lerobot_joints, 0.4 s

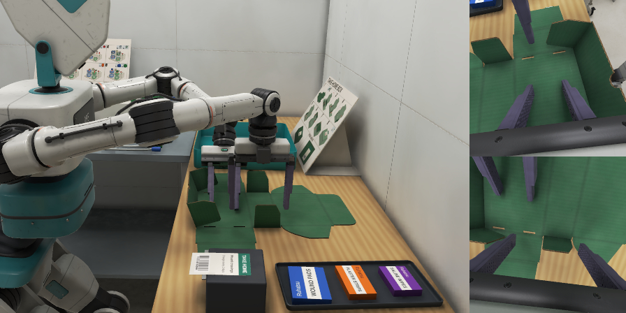R joints 107 11 -107 56 -69 89 -48, 579 -97 69, 0 -1 -100, 100 -1 0, 126. L joints 100 31 -108 89 -53 49 -50, 497 -4 19, -2 -61 -79, -100 3 0, 56. Torso joints 238. Camera 431 -1148 564, 7 94 -33, 100 -7 3
{"right_j1.pos": 106.9, "right_j2.pos": 11.3, "right_j3.pos": -106.8, "right_j4.pos": 56.0, "right_j5.pos": -69.0, "right_j6.pos": 89.1, "right_j7.pos": -47.6, "right_grip.pos": 98, "left_j1.pos": 100.0, "left_j2.pos": 31.2, "left_j3.pos": -107.8, "left_j4.pos": 89.3, "left_j5.pos": -52.5, "left_j6.pos": 49.3, "left_j7.pos": -49.6, "left_grip.pos": 44, "t1.pos": 237.6}

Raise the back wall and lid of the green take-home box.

{"right_j1.pos": 106.3, "right_j2.pos": 12.5, "right_j3.pos": -108.1, "right_j4.pos": 57.8, "right_j5.pos": -66.1, "right_j6.pos": 89.9, "right_j7.pos": -47.5, "right_grip.pos": 98, "left_j1.pos": 98.8, "left_j2.pos": 30.2, "left_j3.pos": -108.7, "left_j4.pos": 88.8, "left_j5.pos": -53.5, "left_j6.pos": 48.3, "left_j7.pos": -50.0, "left_grip.pos": 44, "t1.pos": 237.4}
